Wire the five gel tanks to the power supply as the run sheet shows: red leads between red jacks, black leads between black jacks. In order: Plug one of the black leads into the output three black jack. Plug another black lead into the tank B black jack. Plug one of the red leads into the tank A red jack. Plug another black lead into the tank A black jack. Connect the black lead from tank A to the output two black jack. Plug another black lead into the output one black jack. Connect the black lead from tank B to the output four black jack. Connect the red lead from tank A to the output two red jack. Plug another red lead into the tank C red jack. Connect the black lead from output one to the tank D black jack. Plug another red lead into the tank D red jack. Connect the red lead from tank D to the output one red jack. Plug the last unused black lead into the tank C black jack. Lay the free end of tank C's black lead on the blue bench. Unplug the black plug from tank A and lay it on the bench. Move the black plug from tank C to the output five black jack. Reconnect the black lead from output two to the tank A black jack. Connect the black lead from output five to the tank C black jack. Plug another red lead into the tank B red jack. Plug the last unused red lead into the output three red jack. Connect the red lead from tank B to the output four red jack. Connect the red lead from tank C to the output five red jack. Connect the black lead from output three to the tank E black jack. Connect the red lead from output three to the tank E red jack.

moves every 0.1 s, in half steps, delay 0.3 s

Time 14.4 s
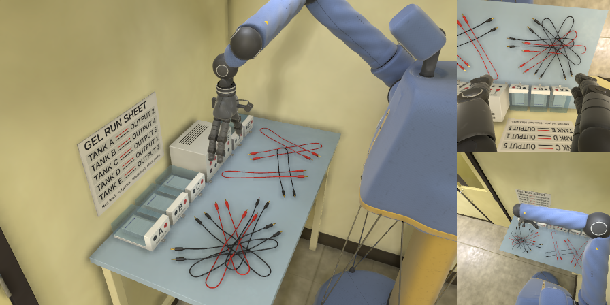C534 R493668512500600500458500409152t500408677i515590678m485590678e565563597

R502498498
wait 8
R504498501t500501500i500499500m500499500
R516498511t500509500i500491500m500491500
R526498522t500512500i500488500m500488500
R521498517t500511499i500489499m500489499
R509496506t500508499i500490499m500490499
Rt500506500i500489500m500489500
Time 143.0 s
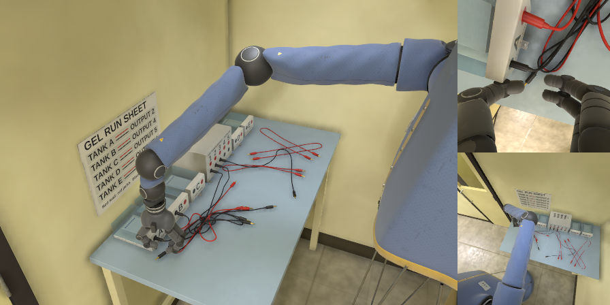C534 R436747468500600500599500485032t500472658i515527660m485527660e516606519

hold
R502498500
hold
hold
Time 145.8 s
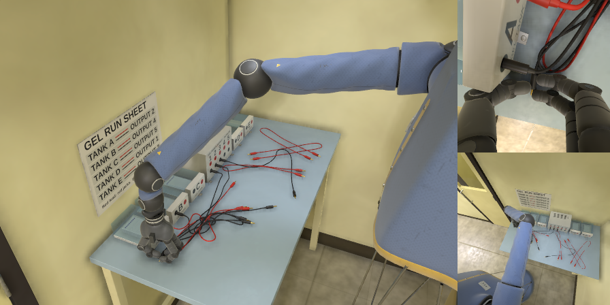C534 R435755466501600500598499483004t500484657i515514659m485507658e515612514

Rt500504498
Rm500497499
hold
R509498496
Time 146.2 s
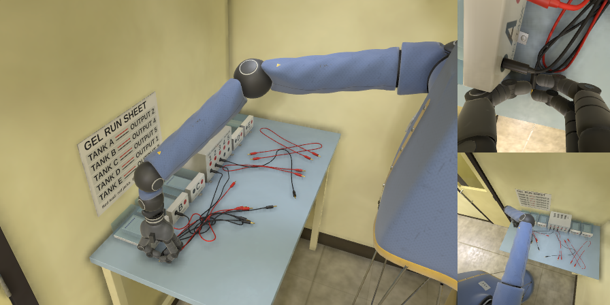C534 R435755466501600500598499483003t500484658i515513659m485506659e515612514

R520494492
R532492482
R543492472
R548494465t500505498i500496499m500496498
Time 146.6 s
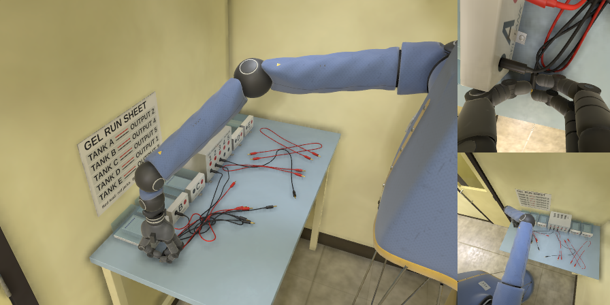C534 R436755466501600500598499483003t500484658i515513659m485506659e516612515

R548496463
R542500466e504500503
R532504474
R520504482
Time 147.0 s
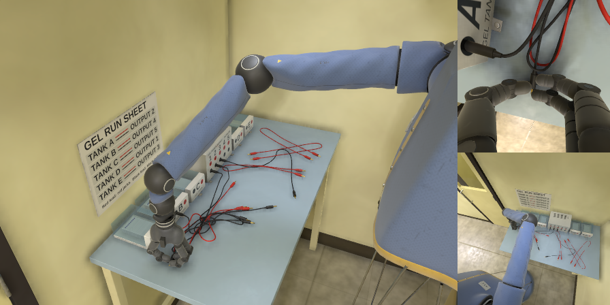C534 R445754460500600500598500483002t500484658i515512659m485506660e517611519

R510502492
hold
hold
hold
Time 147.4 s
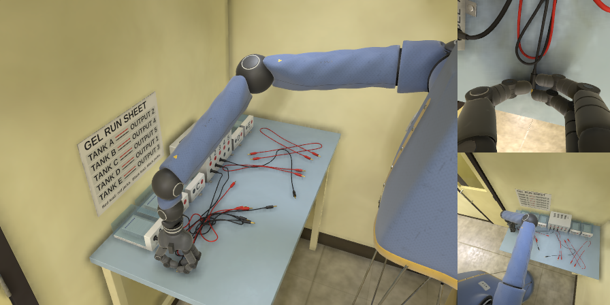C534 R451755455500600500598500483002t500484658i515512660m485506660e517611520

hold
Rt500504498i500497499
Rt500502499i500499499m500498499
Rt500499500i500501500m500501500
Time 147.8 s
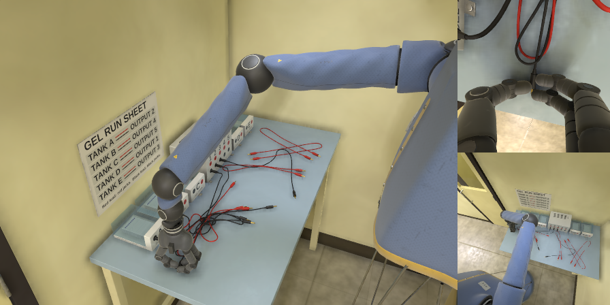C534 R451755455501600500598499483002t500484658i515512660m485506660e517611520

Rt500498500i500502500m500502500
Rt500496500i500503500m500504500
Rt500495500i500504500m500505500
Rt500495500i500505500m500510500
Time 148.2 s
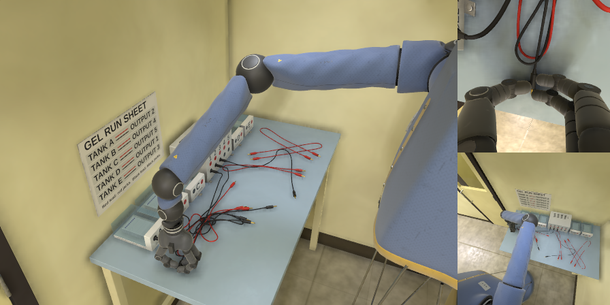C534 R451755455501600500598499483004t500484658i515513660m485507659e517611520

Rt500499500i500503500
hold
hold
Rm500502500
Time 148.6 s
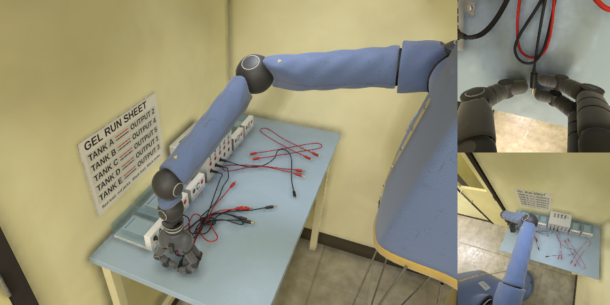C534 R451755455501600500598499483015t500478658i515518660m485514659e517611520

hold
hold
R504498509500502502500
R505498524
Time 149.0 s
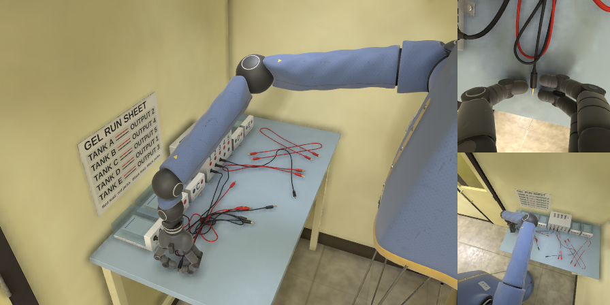C534 R451755455501600500598499483017t500479658i515518660m485519660e517611520

R506498532500502500500
R506498530500504500500
R505498515
R503498505
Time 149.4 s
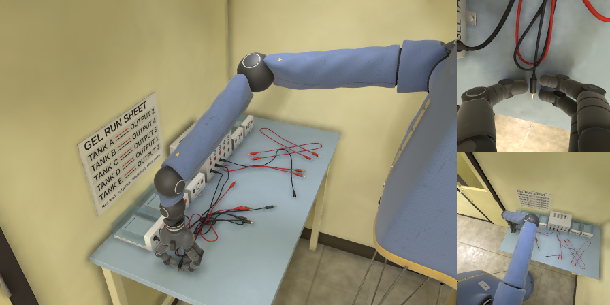C534 R452755459500600500598500482017t500479658i515518660m485519660e518611523

hold
hold
hold
R502498500
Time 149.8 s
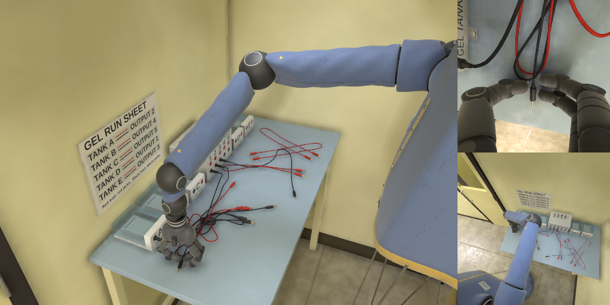C534 R452755462500600500598500480017t500479658i515518660m485519660e520611526

R504498501
hold
hold
hold
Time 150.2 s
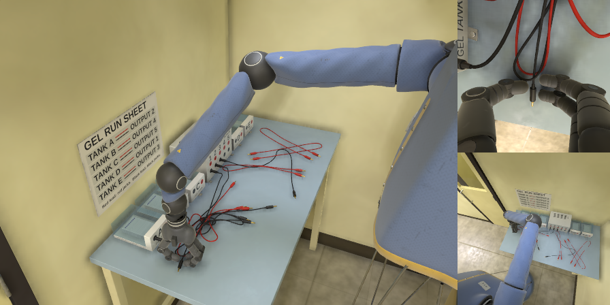C534 R452755463500600500598500480017t500479658i515518660m485519660e520611526

R500498498t500504500i500497500m500497500
Rt500505500i500495500m500496500
Rt500505500i500495500m500496500
Rt500504500i500495500m500496501
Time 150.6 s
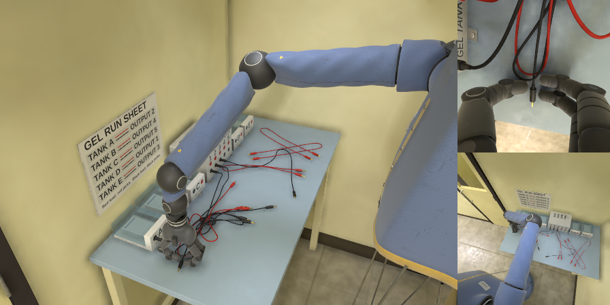C534 R453755463500600500598500480017t500479658i515518660m485519660e520611526

Rt500504500i500494500m500496501
Rt500504500i500494499m500495500
Rt500500499i500498498m500499499
Rt500503498i500496498m500498499
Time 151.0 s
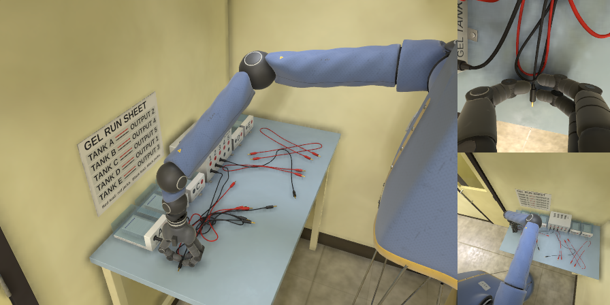C534 R453755463500600500598500480008t500484659i515515661m485514660e520611526

R500496498t500505497i500494497m500496498
R500484498t500506497i500493497
R502470498m500496498
R502460498
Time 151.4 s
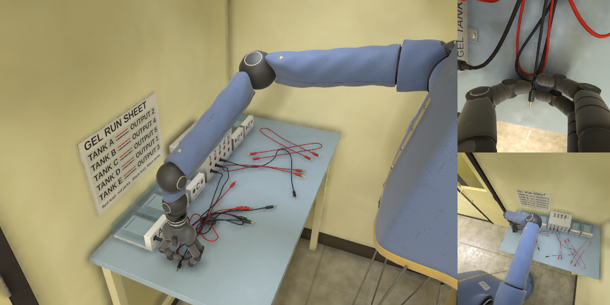C534 R453755463500600500598500480006t500484659i515514661m485512660e520611526

R501458496t500505497i500494497
R501470496m500496498
hold
hold
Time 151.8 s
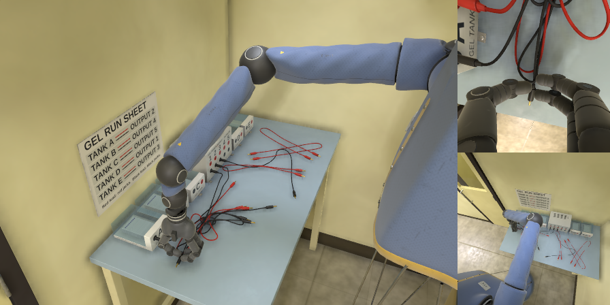C534 R453749463500600500598500480004t500486659i515513661m485511660e520607528

hold
hold
hold
R508478512502516500500
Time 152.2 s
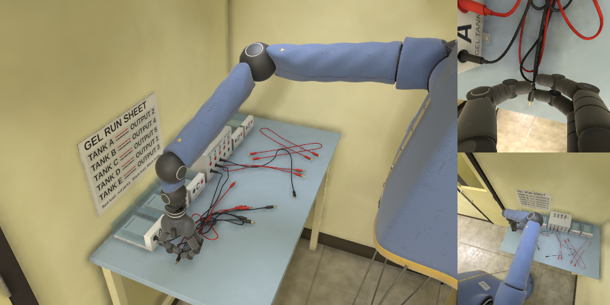C534 R453746463500600500598500480004t500486658i515512661m485511660e520605529

R513462525502536500500t500505497e516484534
R517458534500554500500
R519464537500568500500
R519474539500576498500
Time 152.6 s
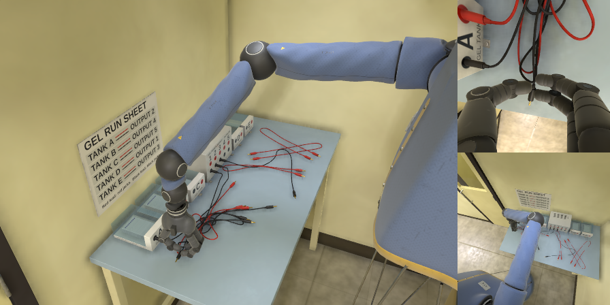C534 R454743465499600500596501471003t500486658i515512661m485511660e521604530

R519486537500576498500
R519494537500574498500
R517496534500574498500e524524533
R518496532500576500500e522524531
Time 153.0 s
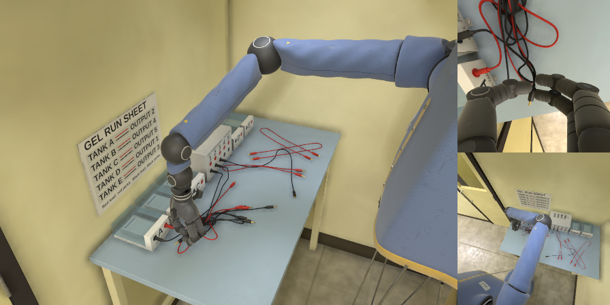C534 R458737473500600500568500427003t500486658i515512661m485511660e527604542

R518498532500576500500e528528534
R516498532500576500500e528528532
R518498532500576498500e519508524
R518500532500574498500e514492521
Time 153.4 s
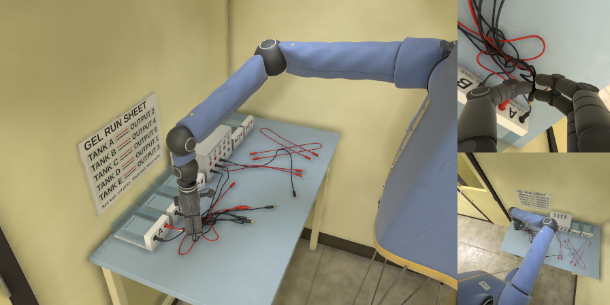C534 R462736482500600500516500401003t500486658i515511660m485511660e533609551

R516498532502574500500e519504524
R518498532500576500500e525520528
R517498534500576500500e521496527
R517498534500576500500e519494524
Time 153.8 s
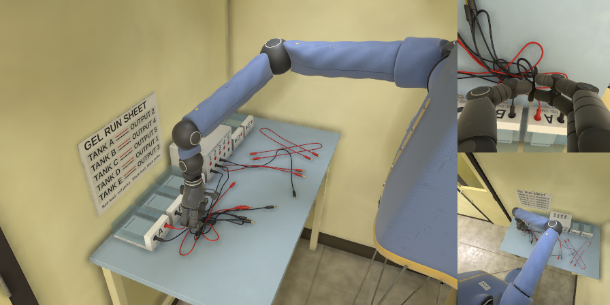C534 R465736490500600500459500409003t500486658i515511660m485511660e538611558

R519496537500576498500e527510528
R521498539500574498500e532520531
R522498543500574500500t500506497e527494530
R525496548500576500500e532486535
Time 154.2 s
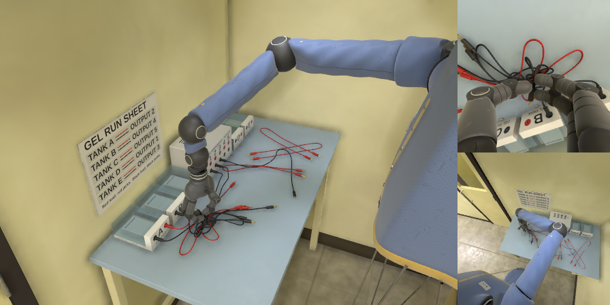C534 R469736498500600500415500448003t500486658i515511660m485511660e544611564

R527496557500570500500e544504542
R535500566500544500500i500496499e552514545
R536498573e552500545
R535498570500502500500
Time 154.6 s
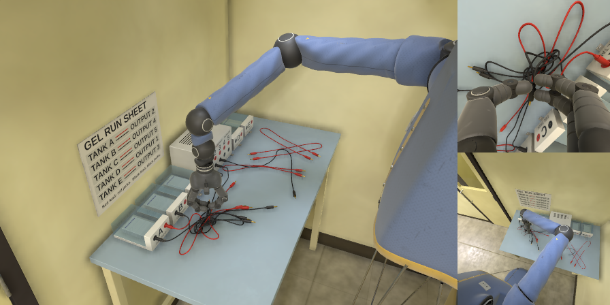C534 R474736509500600499400500503002t500486659i515510659m485511660e551611572

R532498564m500495498
R525502548
R516504532
R509502514t500506497
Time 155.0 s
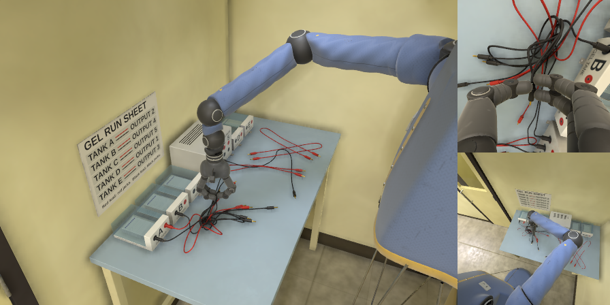C534 R482737525500600499401500516001t500486659i515508659m485512660e563611582

R504500503
hold
hold
hold
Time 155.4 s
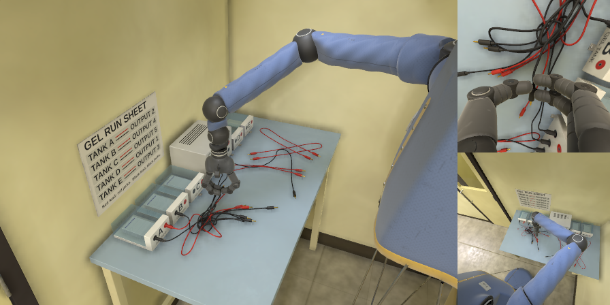C534 R485738531500600499401500516001t500487659i515508659m485512660e569612587

hold
hold
hold
hold
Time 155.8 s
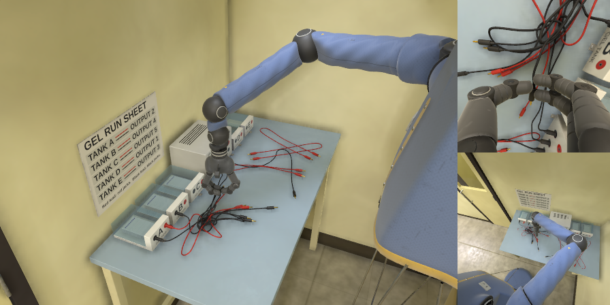C534 R485738531500600499401500516001t500487659i515508659m485512660e569612587

hold
hold
hold
R510496518
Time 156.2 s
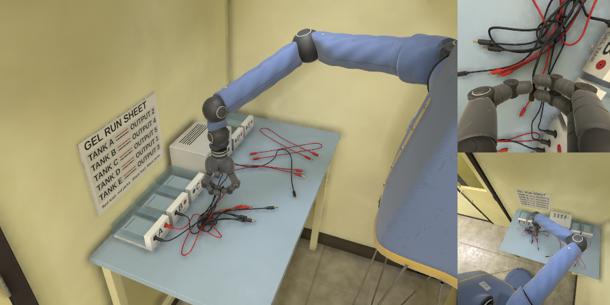C534 R485738531500600499401500516001t500487659i515508659m485512660e569612587

R523498539e527490520
R528498553
R529498557
R531498557
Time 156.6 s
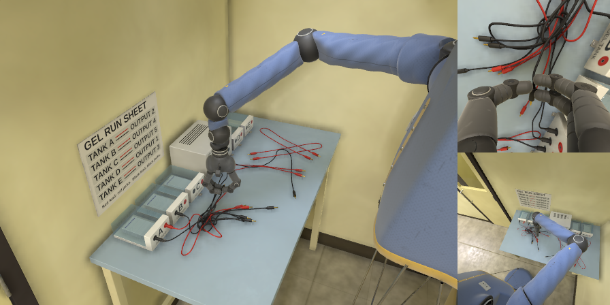C534 R486738535500600500401500516001t500487659i515508659m485512660e571611588

R531498555
R531500557
R529500557e537496520
R529498557e539490520
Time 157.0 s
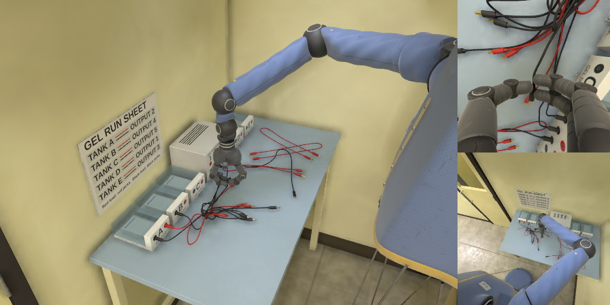C534 R493738547500600499401500516001t500487659i515508659m485512660e580609594

R529496557e537494518
R531498557e539496518
R531500557
R530498555
